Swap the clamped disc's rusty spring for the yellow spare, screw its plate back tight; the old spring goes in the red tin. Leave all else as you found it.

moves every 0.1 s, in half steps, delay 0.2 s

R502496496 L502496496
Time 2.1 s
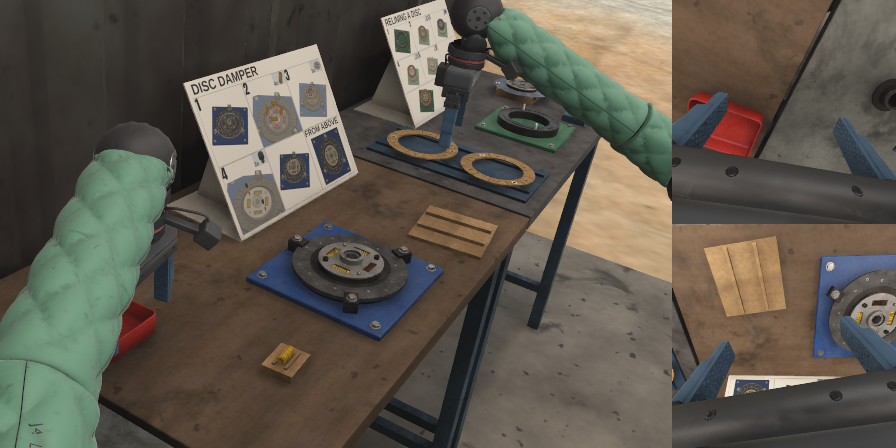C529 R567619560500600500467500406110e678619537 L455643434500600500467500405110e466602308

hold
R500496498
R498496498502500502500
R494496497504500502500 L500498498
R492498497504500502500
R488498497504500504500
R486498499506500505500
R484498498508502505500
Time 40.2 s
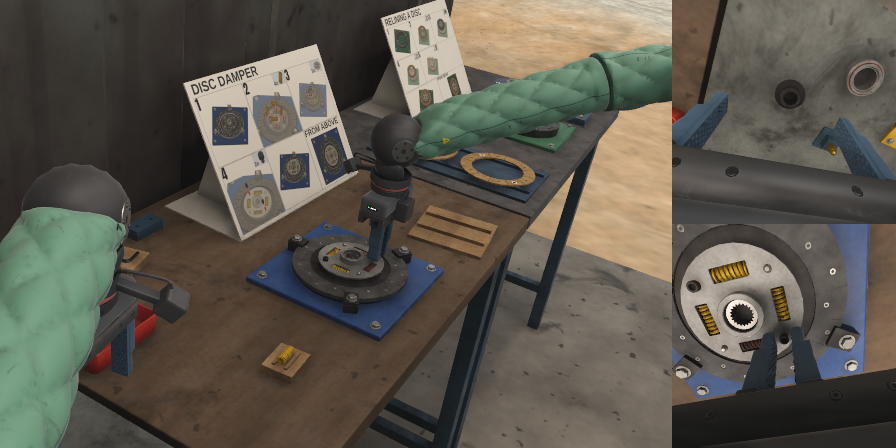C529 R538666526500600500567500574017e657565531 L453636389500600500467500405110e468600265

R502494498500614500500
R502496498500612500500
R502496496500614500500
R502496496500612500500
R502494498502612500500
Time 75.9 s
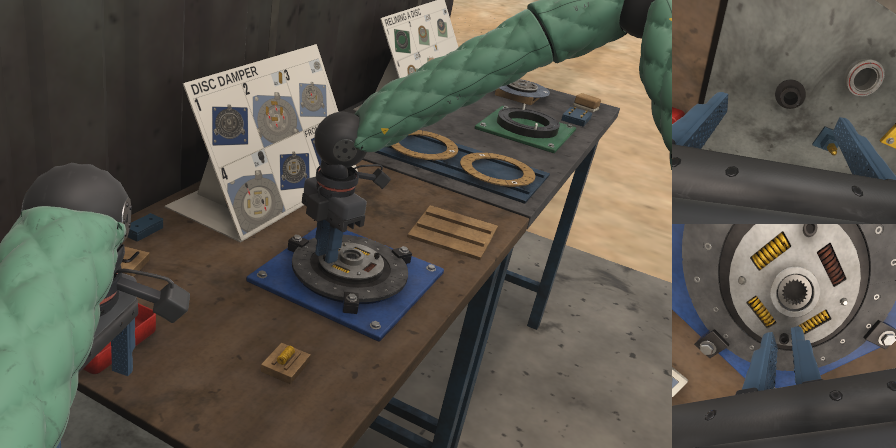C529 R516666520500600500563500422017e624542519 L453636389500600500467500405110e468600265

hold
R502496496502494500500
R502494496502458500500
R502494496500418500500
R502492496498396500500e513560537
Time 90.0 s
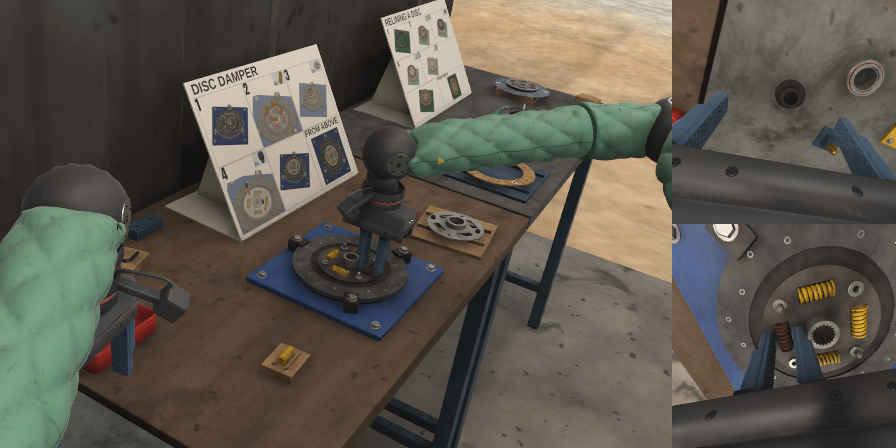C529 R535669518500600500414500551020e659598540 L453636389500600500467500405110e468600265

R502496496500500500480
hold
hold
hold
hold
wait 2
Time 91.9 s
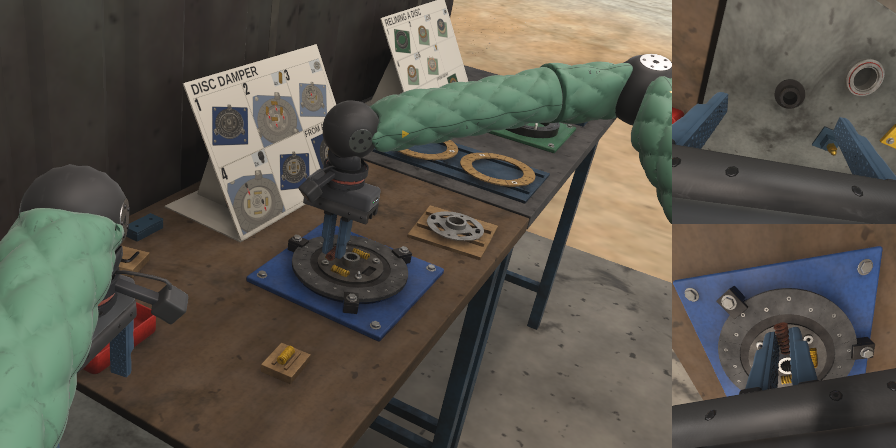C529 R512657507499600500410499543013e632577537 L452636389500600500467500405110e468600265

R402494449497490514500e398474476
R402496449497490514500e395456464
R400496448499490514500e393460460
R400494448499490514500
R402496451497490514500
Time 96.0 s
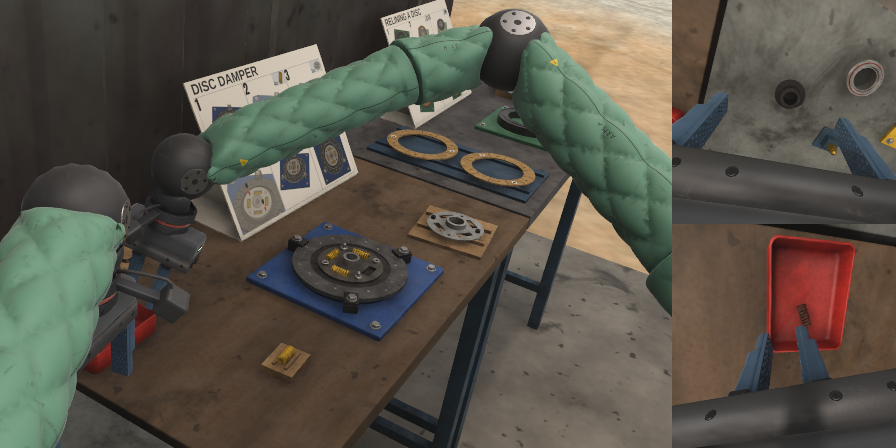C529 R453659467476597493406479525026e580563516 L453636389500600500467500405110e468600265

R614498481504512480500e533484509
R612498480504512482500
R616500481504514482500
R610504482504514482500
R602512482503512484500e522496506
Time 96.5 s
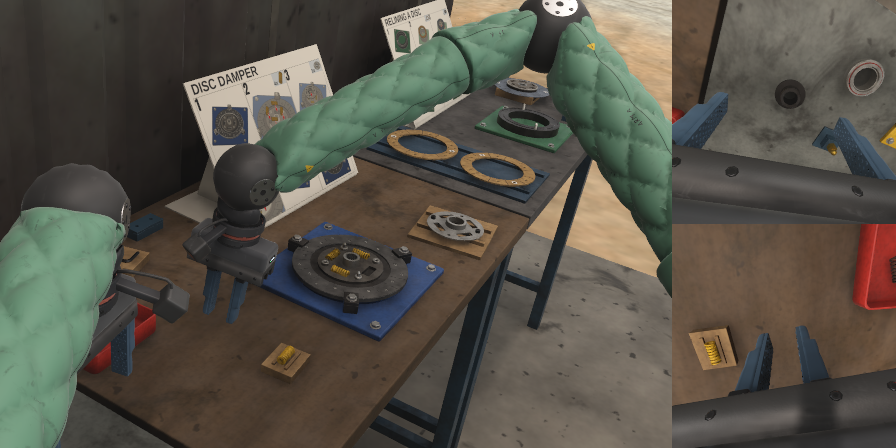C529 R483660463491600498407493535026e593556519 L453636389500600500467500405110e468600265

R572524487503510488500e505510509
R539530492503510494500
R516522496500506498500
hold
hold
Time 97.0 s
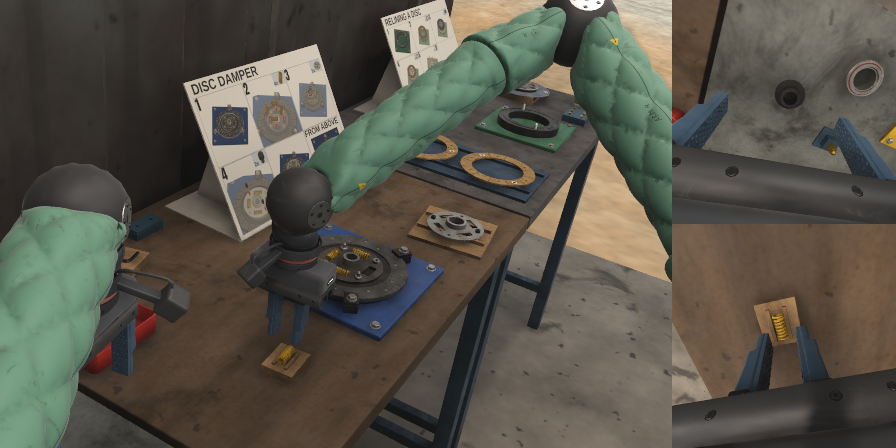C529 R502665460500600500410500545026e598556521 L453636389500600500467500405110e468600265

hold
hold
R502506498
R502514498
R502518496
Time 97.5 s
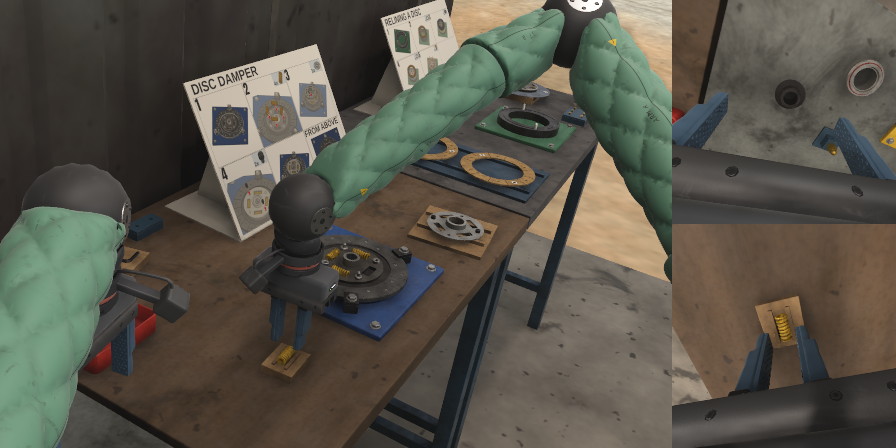C529 R502665460500600500411500545026e599556521 L453635389500600500467500405110e468600265

R502516496
R502516496
R502514498500498500500
R502508498
hold
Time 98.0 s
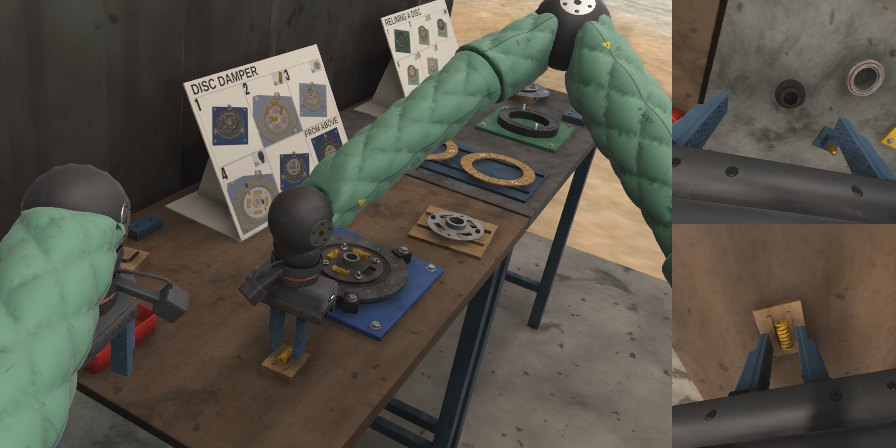C529 R502671460500600500410500544026e596558521 L453636389500600500467500405110e468600265

hold
R500496498502500500474
hold
hold
hold
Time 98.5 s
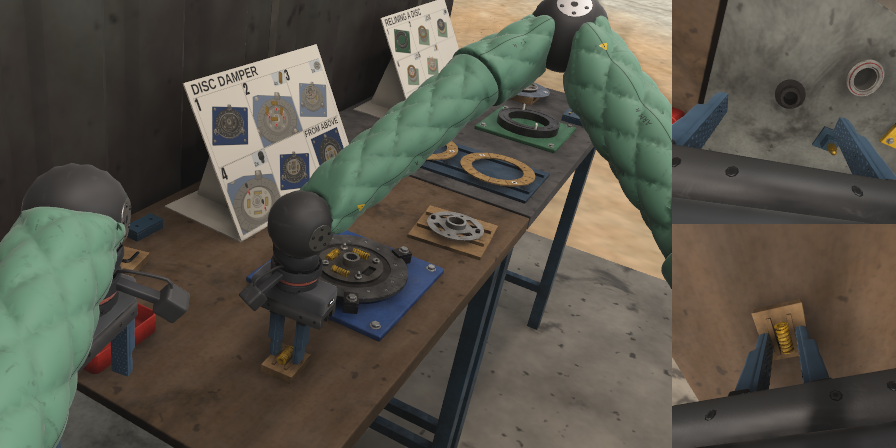C529 R502672460500600500410500544026e596558521 L453636389500600500467500405110e468600265

hold
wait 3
R502488496
R502476498500506500500
R502462500500530500500
R506450505500560500500e509480493
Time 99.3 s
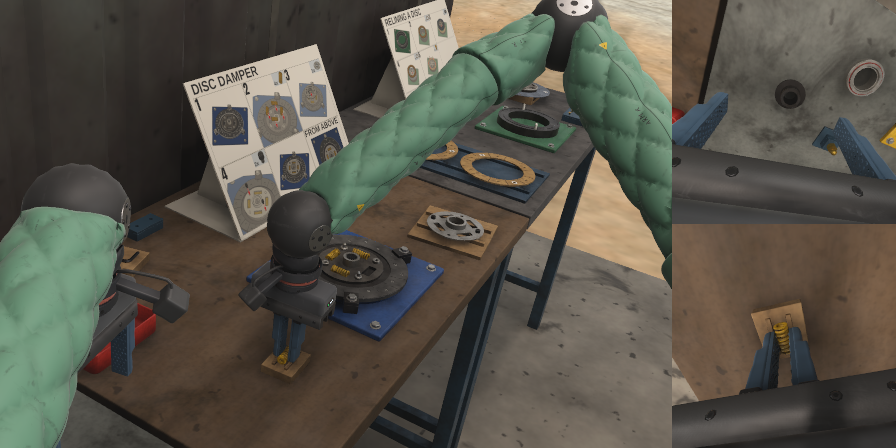C529 R502671460500600501410500544013e596557521 L453636389500600500467500405110e468600265

R514442519500584500500
R526444539500594500500
R537458560500602500500
R543478574502604500500e559492512
R547492579502604500500
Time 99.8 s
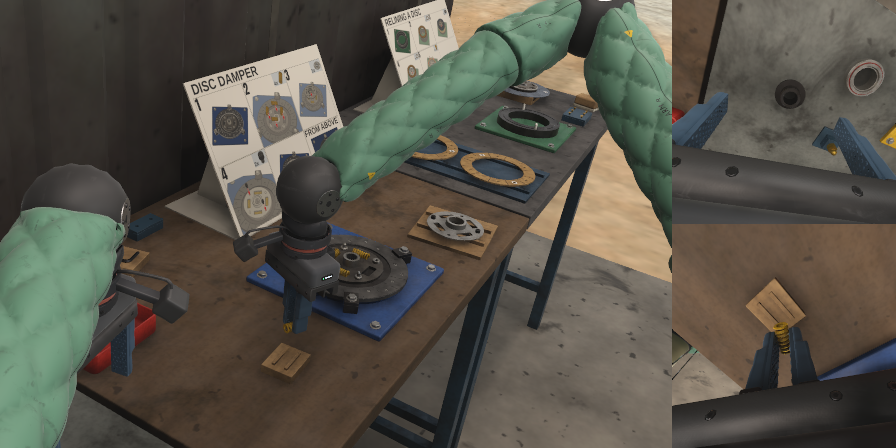C529 R505659464500600500448500585013e606550520 L453636389500600500467500405110e468600265

R547498577502602500500
R545496577502604498500
R545496579502606498500e548498505
R547496577502604500500e548500505
R549496579502604500500
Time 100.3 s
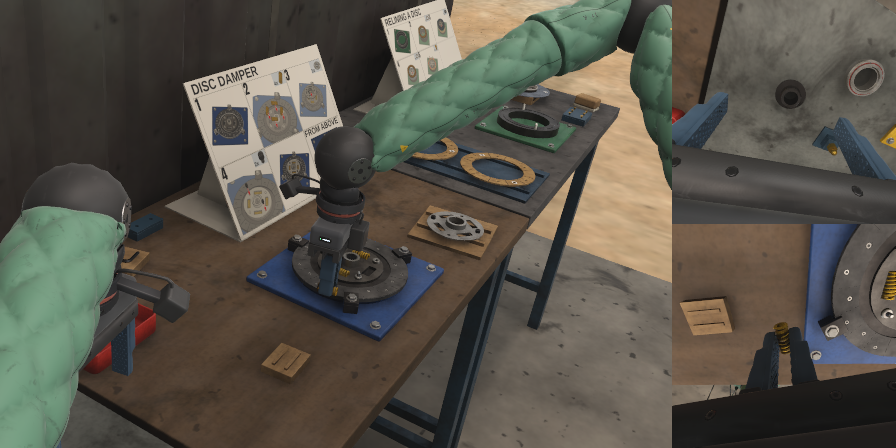C529 R517657487500600500549500587013e629548524 L453636389500600500467500405110e468600265

R547494579500602500500
R545498579500604500500
R545504577502606498500
R542512568502600498500
R530524547502590498500e489484491
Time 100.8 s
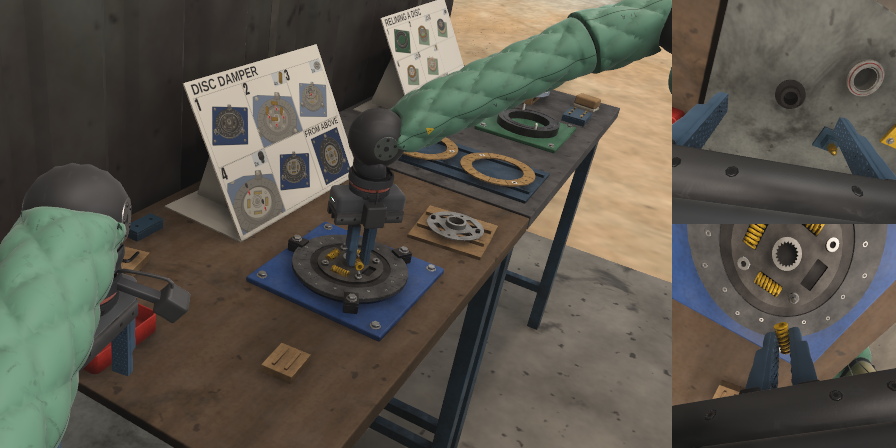C529 R529657509499600499600501510013e644546523 L453636389500600500467500405110e468600265

R517532528502576500500
R507526511502544500500
R504514502500516500500
hold
hold
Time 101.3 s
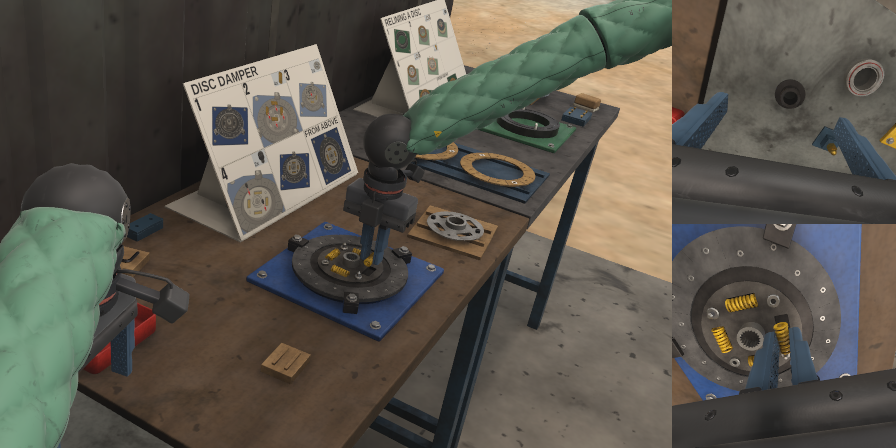C529 R535664518500600500586500449013e643542521 L453636389500600500467500405110e468600265

hold
hold
hold
hold
R500506496
R498516496
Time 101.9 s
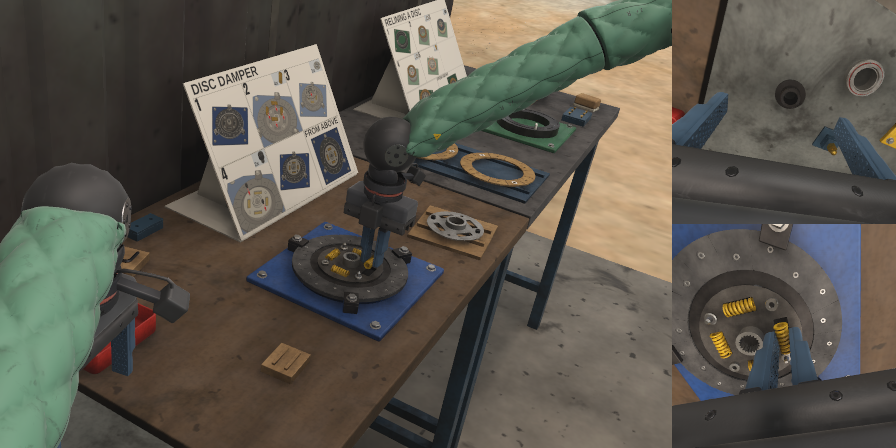C529 R535665518500600500586500448013e643542521 L453636389500600500467500405110e468600265

R500514498
R502506498
R502502496
R500500496
R500502498
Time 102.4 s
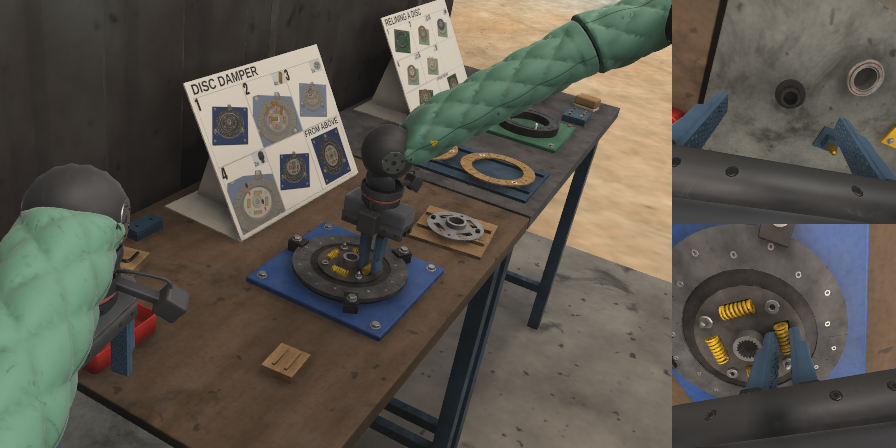C529 R535668518500600500586500448013e642543521 L453636389500600500467500405110e468600265

R502502498
R502500498
hold
hold
R500498498500500500510
R500498498500500500507
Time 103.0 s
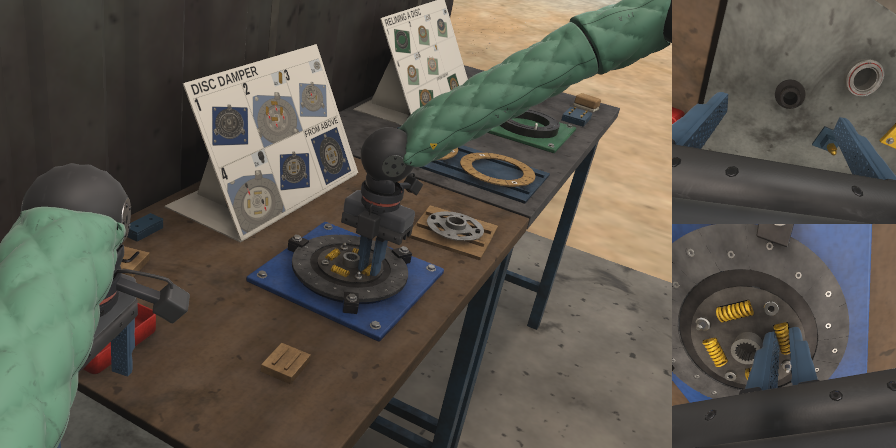C529 R535669518500600500586500448013e641544522 L453636389500600500467500405110e468600265

hold
R502498496
R502490496
R502476496
R506460501502488500500
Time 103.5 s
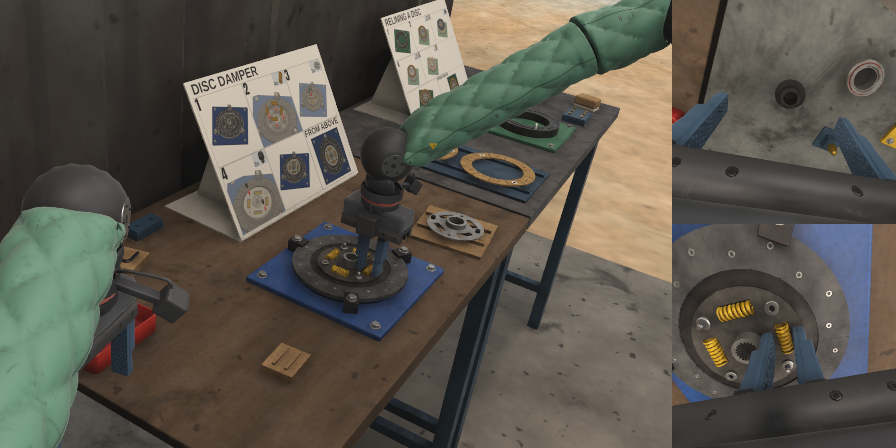C529 R534669518500600500586500448020e641544521 L453636389500600500467500405110e468600265

R511452509502466500500
R526454525500444500535
R544468546500430500500
R556482564500422500500
R562490570500420498500
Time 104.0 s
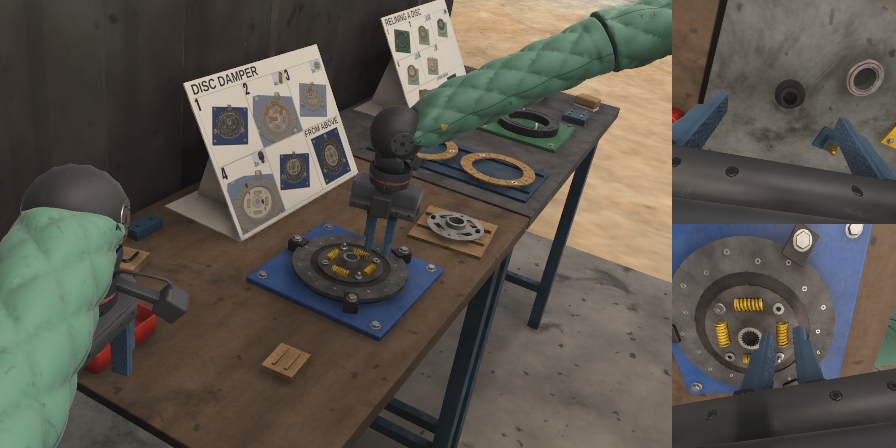C529 R539659523500600500598500482021e655548523 L453636389500600500467500405110e468600265

R564494570500422498500
R564496568502422498500
R566496568502420500500
R566494570502420500500
R565494572502420498500
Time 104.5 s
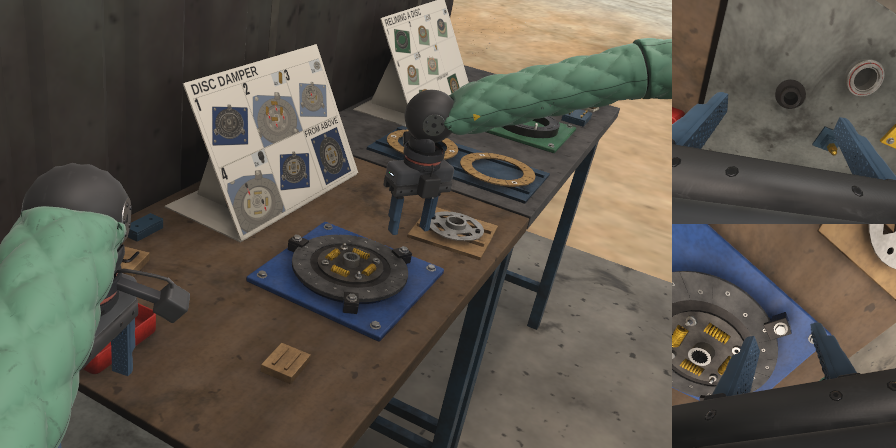C529 R555659542500600500585500552055e676564527 L453636389500600500467500405110e468600265

R564496570502422498500
R564498570500422498500
R564496570500420498500
R562500568502420498500
R556508562502422500500
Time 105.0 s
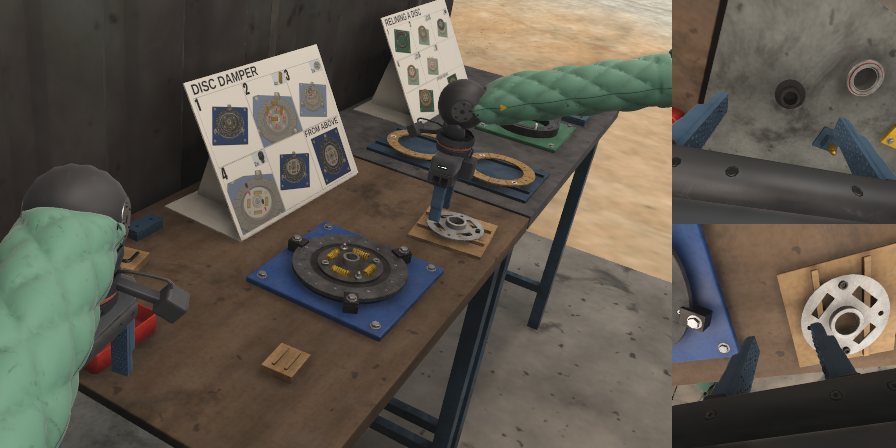C529 R570658560500600500535500594055e687567524 L453636389500600500467500405110e468600265

R546518547500426500500
R528524527500436498500
R513520511502454498500
R504510502
hold
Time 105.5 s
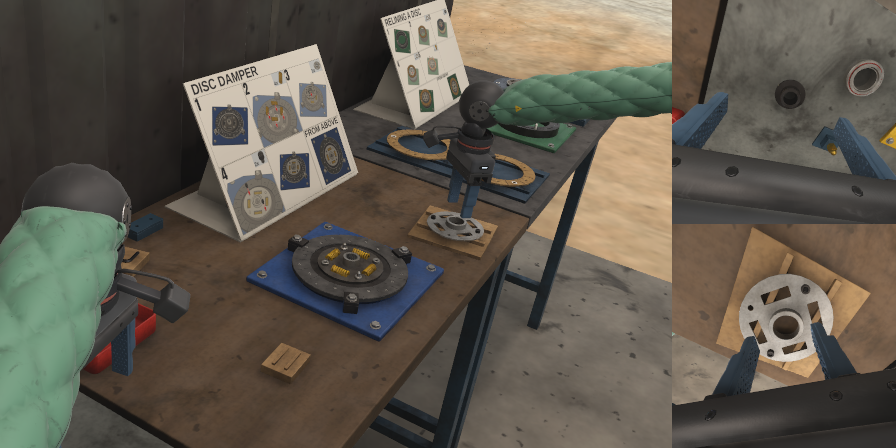C529 R582663573500600500471500596055e693570523 L453635389500600500467500405110e468600265

R502496496500500500500
hold
hold
hold
Re499538514
Re506554517
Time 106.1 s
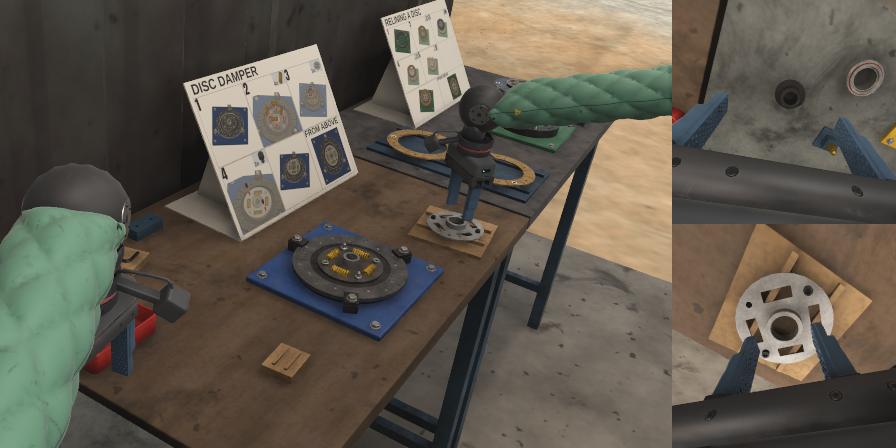C529 R582664573500600500466500594055e693571523 L453636389500600500467500405110e468600265

Re506558517
Re502554516
Re500554516
Re498550516
Re499548514
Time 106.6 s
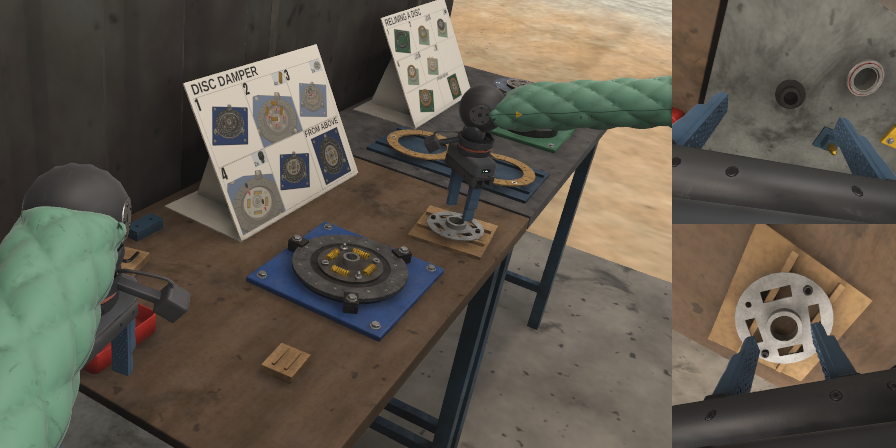C529 R582664573500600500466500594055e697581525 L453636389500600500467500405110e468600265

R502496498e497548514
Re495546514
Re497544512
Re495542512
Re493540511
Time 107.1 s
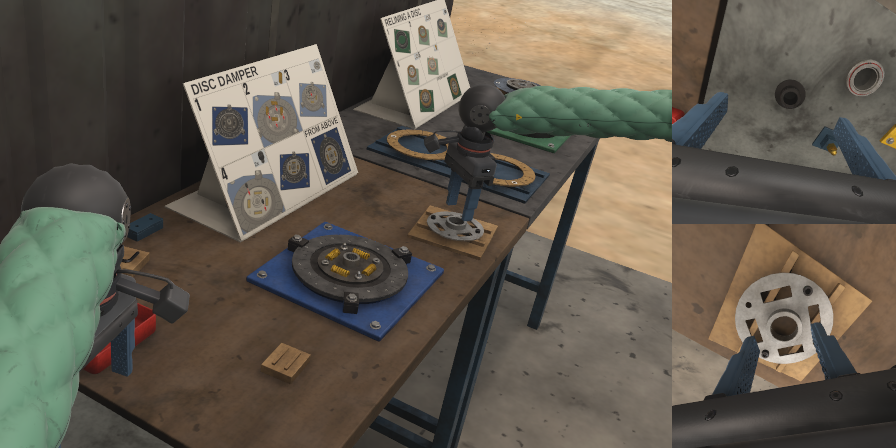C529 R582664573500600500466500594055e699590526 L453635389500600500467500405110e468600265

Re491536511
Re491538511
Re493534509
Re491532509
Re491534509
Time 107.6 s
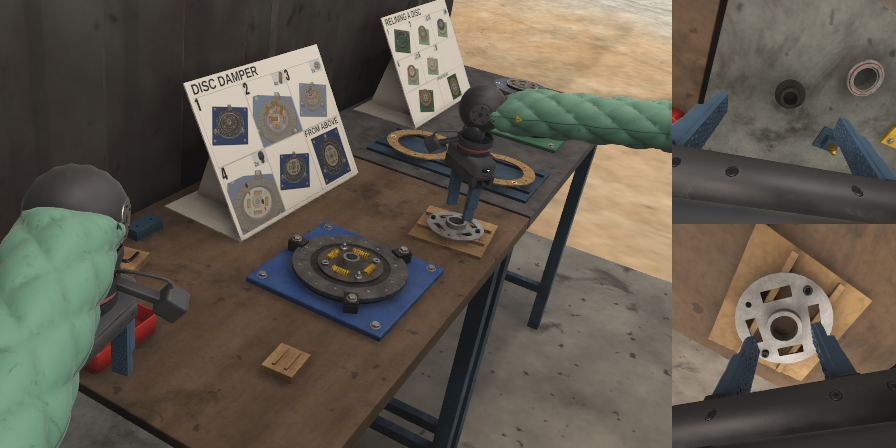C529 R582664573500600500466500594055e700596527 L453636389500600500467500405110e468600265

Re491534509
Re489528509
Re487524509
Re487526509
Re487526509
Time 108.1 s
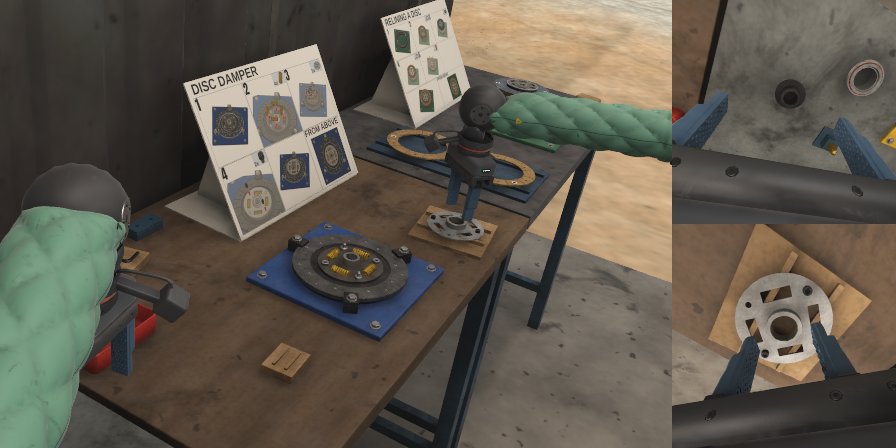C529 R582664573500600500466500594055e701603528 L453636389500600500467500405110e468600265

Re487524509
Re487526509
hold
Re489522507
Re489524507
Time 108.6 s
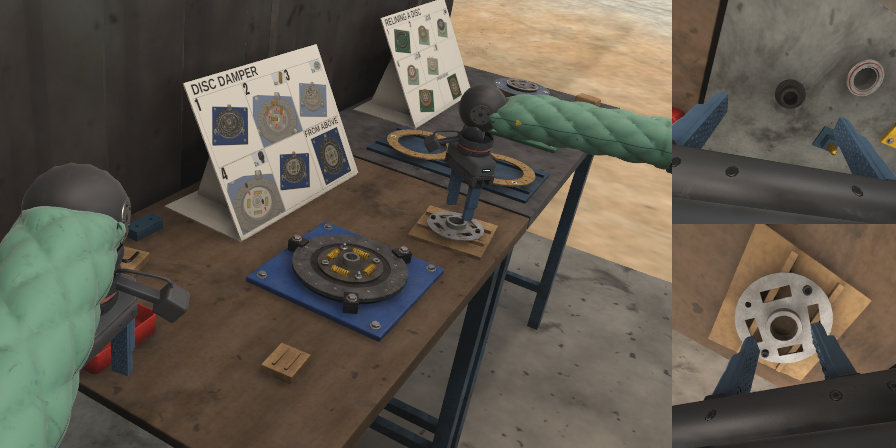C529 R582664573500600500466500594055e701608528 L453636389500600500467500405110e468600265

Re489522507
Re489518507
Re489520507
hold
Re487518507 Le497504514
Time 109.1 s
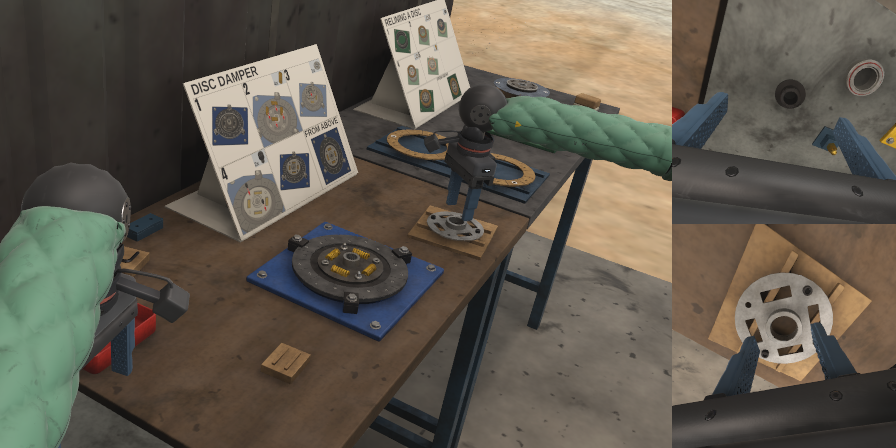C529 R582664573500600500466500594055e701614528 L453636389500600500467500405110e468600265

hold
Re487520507 Le497504514
hold
Re485518505
hold
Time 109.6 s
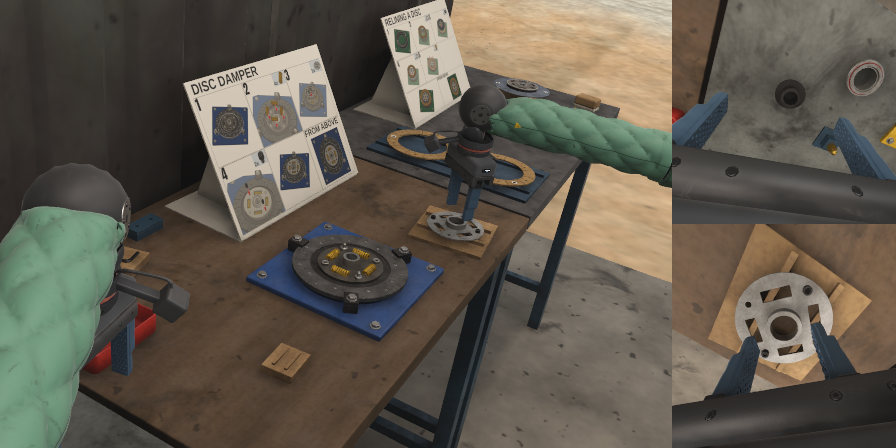C529 R582664573500600500466500594055e700618528 L453636389500600500467500405110e468601265

Re487516505
Re487518505
hold
Re487516505
hold
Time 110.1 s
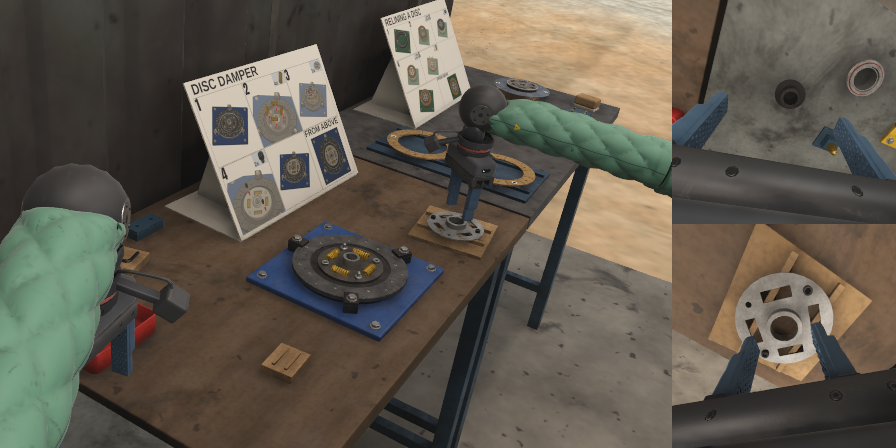C529 R582664573500600500466500594055e700623528 L453635389500600500467500405110e468600265

Re487518505
hold
Re487512505
hold
hold
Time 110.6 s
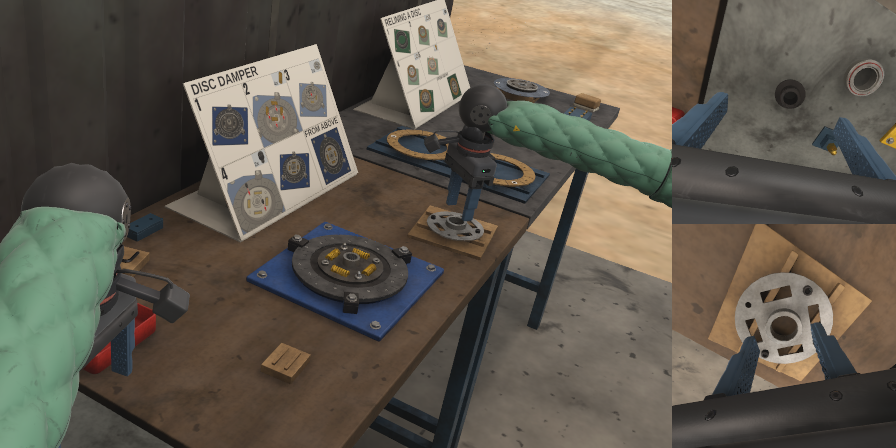C529 R582664573500600500466500594055e699628528 L453636389500600500467500405110e468600265

hold
hold
R500504496
R500512498
R500516498
R500518498
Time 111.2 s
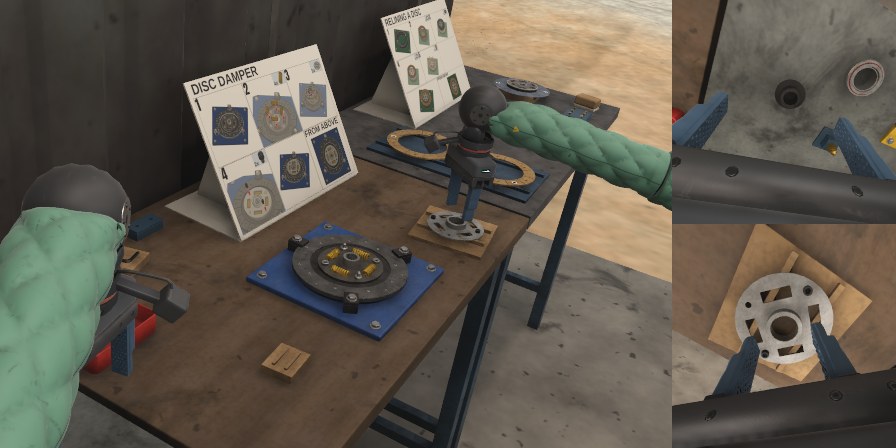C529 R582665573500600500466500594055e699628528 L453636389500600500467500405110e468600265

R502520498
R502516498
R502508496
R500500496
hold
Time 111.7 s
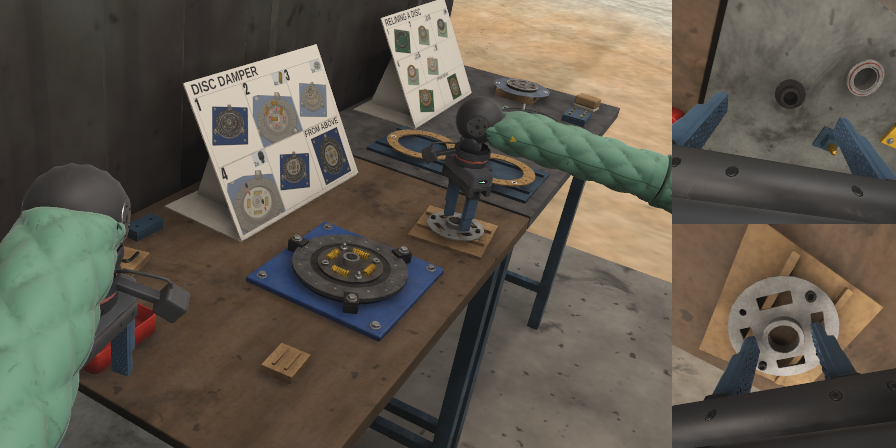C529 R582670573500600500466500594055e700628528 L453636389500600500467500405110e468600265

R500496498500498500460
R502496498500498500460
R502496498500500500460
R502496498500500500460
R500496496500500500490
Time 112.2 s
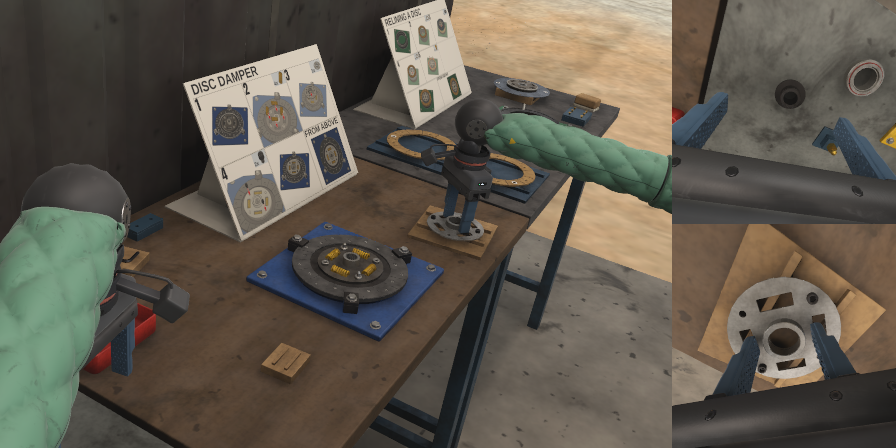C529 R582671573500600500465500594042e700628528 L453636389500600500467500405110e468600265

R500496496500500500490
R500496498500500500490
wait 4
R502484496
R500470496
R497450494500494502500
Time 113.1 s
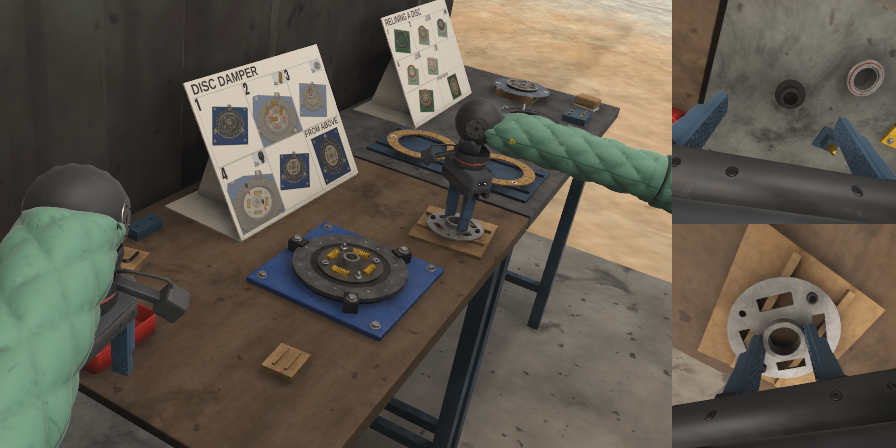C529 R582670573501600500465500594042e700628528 L453636389500600500467500405110e468600265

R489436487500486500500
R469436465500480500500
R445448445500476500500e452480524
R430470433500476500500
R422486428500476500500
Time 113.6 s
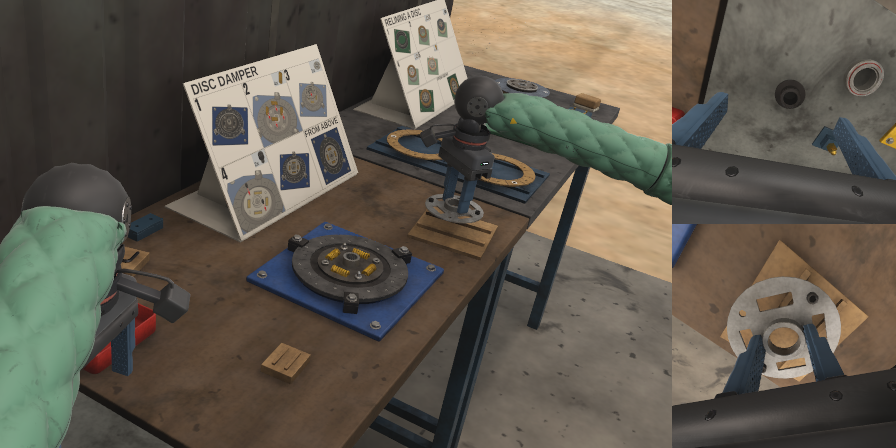C529 R575657567500600500453500588042e694625531 L453635389500600500467500405110e468600265

R421494424500476500500
R423496422500476500500
R421496422500474502500
R421496422500474502500
R421496424500476500500
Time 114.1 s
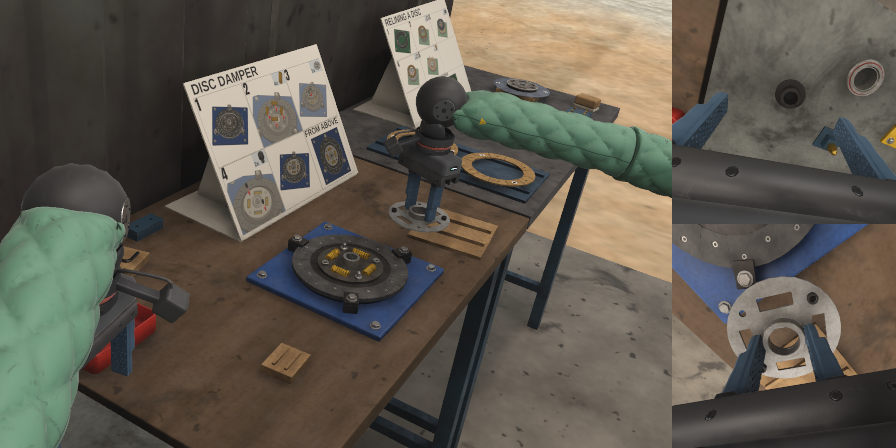C529 R554656547500600500434500575042e679617537 L453636389500600500467500405110e468600265

R423496424500476500500
R419496422500474500500e406456515
R426498429500476500500e410462514
R439508442500478502500e421472509
R456524456500482500500e439482506
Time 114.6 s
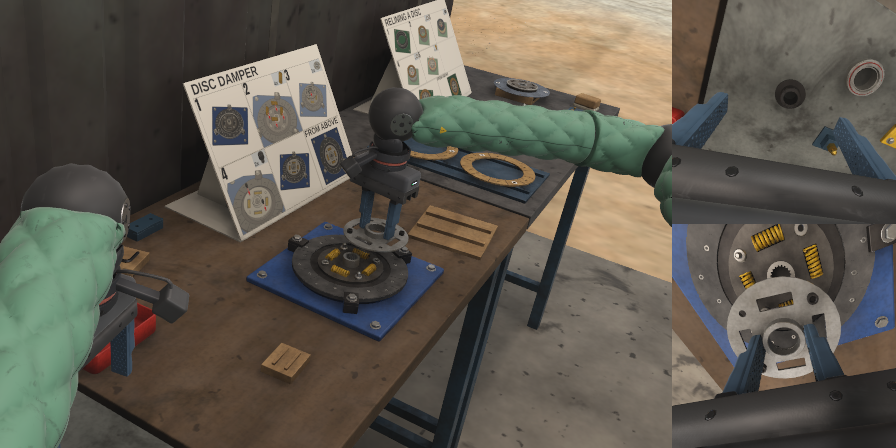C529 R533657528501600501419500559042e659608541 L453636389500600500467500405110e468600265

R482522480500490502500e466496503
R497510492e480494500
R502502498e488496501
hold
hold
